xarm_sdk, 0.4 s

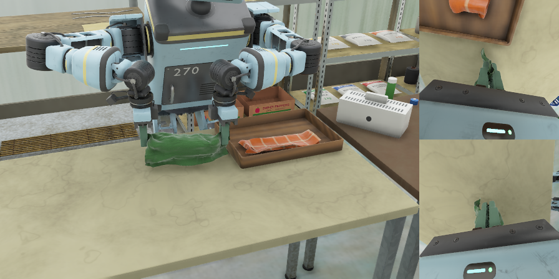R 456 -267 93, 0 -1 -100, -99 13 0, 4. L 504 -34 90, 0 0 -100, 100 -3 0, 5. Base. Camera 1639 -415 757, -84 25 -49, 28 96 0
right.set_servo_cartesian([455.6, -267.2, 93.1, 179.9, -0.4, -97.7])
right.set_gripper_position(29)
left.set_servo_cartesian([504.4, -34.0, 89.7, 179.8, 0.0, 88.2])
left.set_gripper_position(40)
base.move(0.0, 0.0, 0.0)

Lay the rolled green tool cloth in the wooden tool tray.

right.set_servo_cartesian([480.8, -272.3, 111.4, 179.9, 0.1, -90.8])
right.set_gripper_position(0)
left.set_servo_cartesian([487.4, -36.5, 112.7, 180.0, 0.5, 89.9])
left.set_gripper_position(0)
